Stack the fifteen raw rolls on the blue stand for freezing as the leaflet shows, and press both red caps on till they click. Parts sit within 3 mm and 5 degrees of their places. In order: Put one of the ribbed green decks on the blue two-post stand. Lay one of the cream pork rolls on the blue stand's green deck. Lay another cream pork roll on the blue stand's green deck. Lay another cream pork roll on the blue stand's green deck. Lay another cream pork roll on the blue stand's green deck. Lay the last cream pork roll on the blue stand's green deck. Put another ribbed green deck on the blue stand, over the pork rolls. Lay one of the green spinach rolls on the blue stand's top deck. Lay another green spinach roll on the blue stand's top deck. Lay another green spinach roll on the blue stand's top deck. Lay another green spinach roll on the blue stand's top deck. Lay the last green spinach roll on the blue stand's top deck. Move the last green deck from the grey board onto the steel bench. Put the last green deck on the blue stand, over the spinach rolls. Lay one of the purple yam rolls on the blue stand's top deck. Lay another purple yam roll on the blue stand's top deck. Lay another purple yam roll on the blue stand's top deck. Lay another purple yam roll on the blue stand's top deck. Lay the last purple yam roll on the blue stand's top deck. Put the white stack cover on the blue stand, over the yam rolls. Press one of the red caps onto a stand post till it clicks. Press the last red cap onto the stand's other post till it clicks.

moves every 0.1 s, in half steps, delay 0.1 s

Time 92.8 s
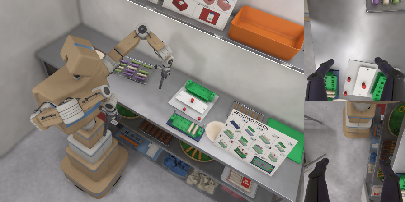C551 R467795435500600500553500585126t500426646i500574647e428709397 L547812550500600500533500594104t500560646i500440647e503722573

L431510590502438501500e437518572
L430510591502434501500e430502556
L431510590502436501500e427496545
L429508593502434501500e424494539
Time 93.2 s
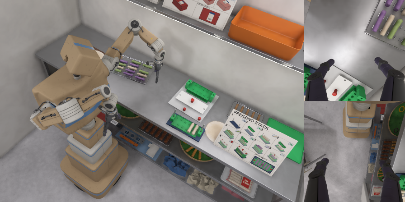C551 R467795435500600500553500585126t500426646i500574647e428709397 L534815569500600499488501599104t500560646i500440647e489726590

L429510593502436501500
L431514590502436501500
L432522588502436501500
L434538584502436501500
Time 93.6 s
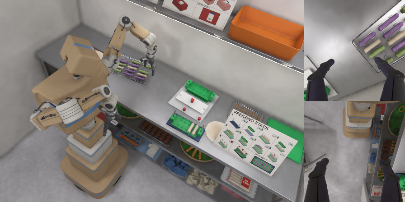C551 R467795435500600500553500585126t500426646i500574647e428709397 L520819588501600499443501582104t500560646i500440647e473725597

L443552573502438501500
L461566551502442501500
L477568528502452501500
L486556515502464501500
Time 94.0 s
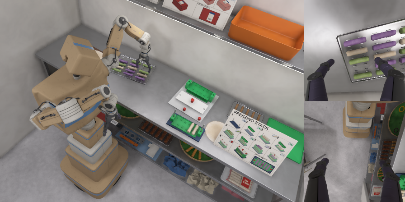C551 R467795435500600500553500585126t500426646i500574647e428709397 L510831602500600499414500550104t500560646i500440647e464729601

L490536508502478501500
L494520503501488498500
L496510500
L497502498
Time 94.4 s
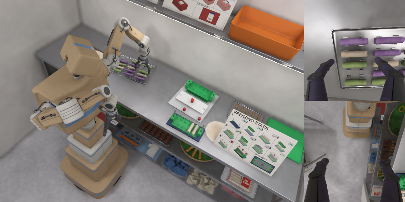C551 R467795435500600500553500585126t500426646i500574647e428709397 L509839603500600500407500537104t500560646i500440647e466734603

L498500499
hold
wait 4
L496498500
hold
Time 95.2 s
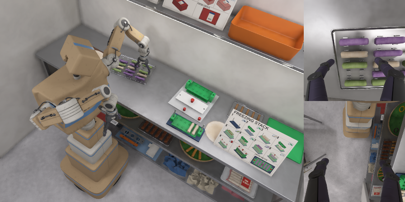C551 R467795435500600500553500585126t500426646i500574647e428709397 L509840603500600500407500537104t500560646i500440647e466734603

hold
hold
L498510499t500495500i500503500
L497524498
